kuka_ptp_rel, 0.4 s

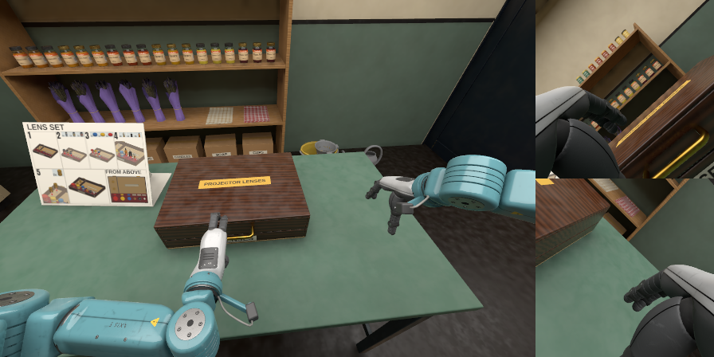R joints 87 79 -94 128 -130 61 -119, 437 -324 182, 0 0 -100, 100 0 0, 96, tips 15 -8 124, 21 104 125, 4 103 126. L joints 49 31 -97 129 -37 -100 90, 415 80 138, 65 0 -76, -76 0 -65, 94, tips 15 7 124, 22 -101 125, 4 -103 125. Torso joints 371. Base. Head -5 42. Camera 131 -7 594, 74 -6 -67, -9 -100 0

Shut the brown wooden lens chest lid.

R: PTP_REL {A1 -0.07, A2 -0.02, A3 -0.05, A4 -0.05, A5 -0.08, A6 -0.08, A7 0.03}
L: PTP_REL {A1 4.64, A2 3.89, A3 10.62, A4 9.52, A5 23.41, A6 -3.08, A7 -5.88}
L: GRIP(96.0)
L: SET_thumb({thumb_x 0.0, thumb_y 1.1, thumb_z -0.1})
L: SET_index({index_x 0.0, index_y -3.2, index_z -0.3})
